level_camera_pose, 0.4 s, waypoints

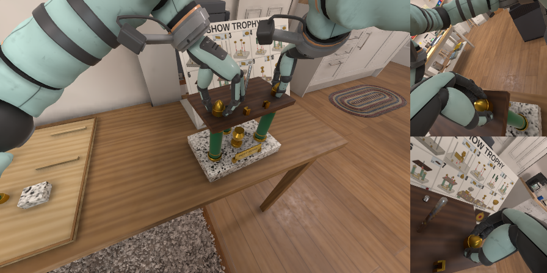R 162 176 302, 0 100 0, 25 0 97, 18, tips 13 22 105, 20 53 105, 5 52 105. L 26 176 235, 1 100 0, -97 1 26, 18, tips 13 -23 104, 20 -53 105, 5 -53 105. Base. Head 0 21. Camera 369, 0 74 67, 100 0 0
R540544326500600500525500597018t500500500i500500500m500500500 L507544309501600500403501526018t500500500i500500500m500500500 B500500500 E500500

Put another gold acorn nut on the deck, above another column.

R540544325500600500492500600020t500499500i500501500m500501500 L507544309500600500400500492020t500501500i500499500m500499500
